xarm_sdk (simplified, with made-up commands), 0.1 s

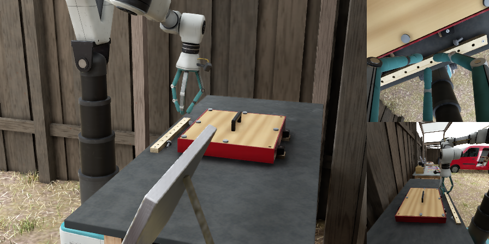R 378 -35 108, -10 -3 -99, -77 -63 10, 22, tips 0 -18 199, 15 9 199, -15 9 200. Base. Camera 883 -1418 521, -33 90 -30, 94 34 0
arm.set_servo_cartesian([377.5, -35.1, 107.6, 174.4, 2.6, -51.1])
arm.set_gripper_position(108)
arm.move_thumb(0.0, -17.6, 199.5)
arm.move_index(15.1, 8.7, 199.3)
arm.move_middle(-15.2, 8.6, 199.6)
base.move(0.0, 0.0, 0.0)

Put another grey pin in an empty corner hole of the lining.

arm.set_servo_cartesian([363.3, -96.1, 100.2, 173.9, 6.1, -29.5])
arm.move_thumb(0.0, -17.3, 199.4)
arm.move_index(14.9, 8.8, 199.6)
arm.move_middle(-14.8, 8.6, 199.9)
base.move(-0.1, 0.1, 0.0)
